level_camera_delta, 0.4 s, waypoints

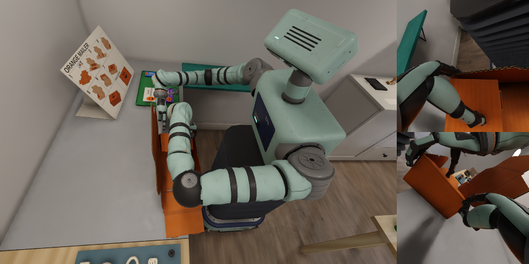R -82 658 564, -3 94 -34, 10 -34 -94, 0, tips 27 65 80, 25 92 102, 5 34 53. L 45 662 482, -15 97 -19, -63 -24 -73, 81, tips 13 6 103, 18 -89 104, 3 -89 105. Base. Camera 1486, 11 78 62, 99 -14 0

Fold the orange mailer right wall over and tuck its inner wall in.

R520491448515502504500t500500500i500500500m500500500 L493501506500473500499t499498500i499500500m500500500 B500500500
